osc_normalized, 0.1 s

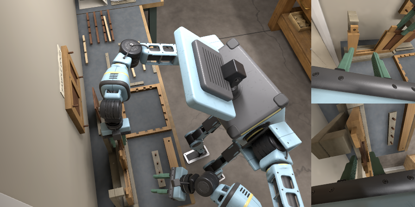R 569 -67 255, 8 25 -96, -96 27 -1, 32. L 515 159 279, 69 -50 -53, -59 -81 0, 44. Base. Camera 636 384 1374, -23 -43 -87, -88 47 0

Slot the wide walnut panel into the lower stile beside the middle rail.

[0.000, -0.094, 0.085, 0.004, -0.052, 0.014, 0.16, 0.000, 0.000, 0.000, 0.000, 0.000, 0.000, 0.21, 0.000, 0.000, 0.000]
